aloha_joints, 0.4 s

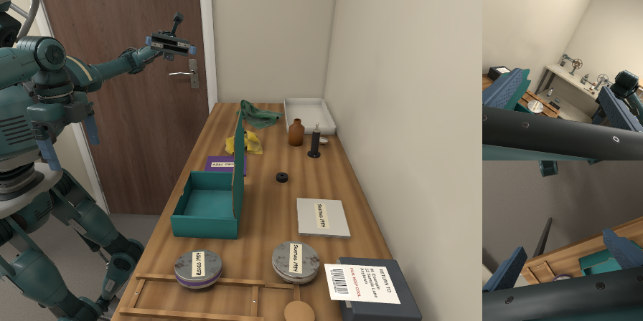R joints 116 36 -87 117 -62 96 -97, 337 -102 231, 0 0 -100, 0 100 0, 110. L joints 64 88 -42 120 -15 28 -43, 434 224 401, 52 -85 10, -83 -49 26, 110. Torso joints 362. Base. Camera 852 -562 539, -24 83 -50, 96 27 -2
[1.110, 1.536, -0.733, 2.093, -0.270, 0.485, -0.757, 1.00, 2.033, 0.630, -1.514, 2.042, -1.086, 1.684, -1.689, 1.00, 0.362, 0.000, 0.000, 0.000]

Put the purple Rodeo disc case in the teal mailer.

[1.511, 1.359, -1.091, 2.054, -0.475, 0.874, -1.164, 1.00, 2.027, 0.631, -1.518, 2.049, -1.093, 1.677, -1.686, 1.00, 0.366, 0.000, 0.000, 0.000]
